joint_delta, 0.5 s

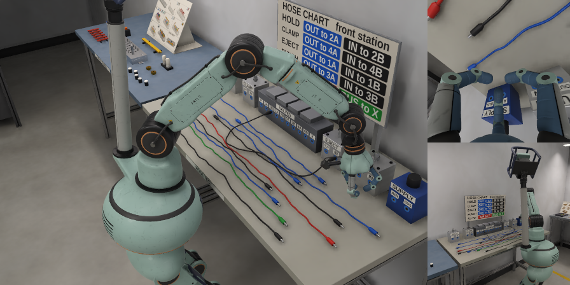R joints 39 36 87 0 41 -66, 454 -397 86, 10 -17 -98, 89 46 1, 24, tips 0 -20 132, 17 10 133, -17 10 133. Torso joints 291. Base. Camera -385 -1133 1004, 36 75 -56, 88 -48 -7

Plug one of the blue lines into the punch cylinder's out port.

R554582343500617648500t500499500i500500500m500500500 B500500500
